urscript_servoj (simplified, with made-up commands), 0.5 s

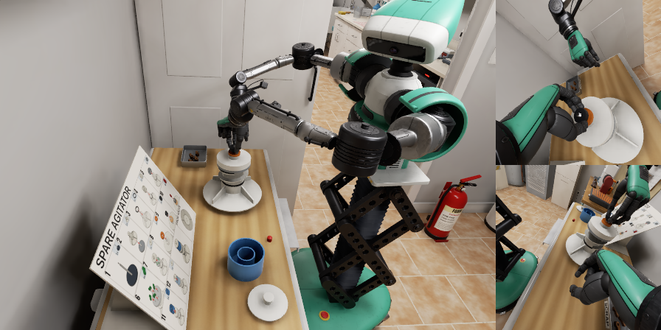R joints 93 59 -100 92 128 -65 -55, 450 -190 139, -21 4 -98, 17 99 0, 8, tips 15 30 124, 15 63 125, 6 43 74, -10 40 66, -22 39 60. L joints 100 36 -97 91 110 -54 -26, 509 22 215, 1 1 -100, -27 96 1, 23, tips 16 -28 124, 24 -66 125, 6 -66 124, -10 -42 56, -22 -42 51. Torso joints 322. Base. Camera 570 923 751, -10 -83 -56, -99 8 6
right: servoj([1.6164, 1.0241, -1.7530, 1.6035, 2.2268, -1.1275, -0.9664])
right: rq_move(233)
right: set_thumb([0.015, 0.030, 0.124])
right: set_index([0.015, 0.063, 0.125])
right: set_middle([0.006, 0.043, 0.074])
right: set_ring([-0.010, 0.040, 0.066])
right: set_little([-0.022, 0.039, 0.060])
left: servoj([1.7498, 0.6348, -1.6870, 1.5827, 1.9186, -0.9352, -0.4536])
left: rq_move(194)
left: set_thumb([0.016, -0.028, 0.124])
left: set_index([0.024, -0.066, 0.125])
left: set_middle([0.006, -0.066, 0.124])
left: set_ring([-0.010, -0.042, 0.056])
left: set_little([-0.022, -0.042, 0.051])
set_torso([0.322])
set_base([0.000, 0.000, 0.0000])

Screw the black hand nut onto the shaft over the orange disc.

right: servoj([1.6139, 1.0212, -1.7534, 1.5979, 2.2285, -1.1281, -0.9698])
right: set_index([0.015, 0.064, 0.125])
left: servoj([1.6230, 0.2002, -1.5175, 0.8384, 2.1708, -1.7250, -1.7100])
left: rq_move(233)
left: set_thumb([0.015, -0.051, 0.116])
left: set_index([0.022, -0.055, 0.122])
left: set_middle([0.006, -0.056, 0.120])
left: set_ring([-0.010, -0.043, 0.055])
left: set_little([-0.021, -0.041, 0.051])
set_base([0.000, 0.000, 0.0001])
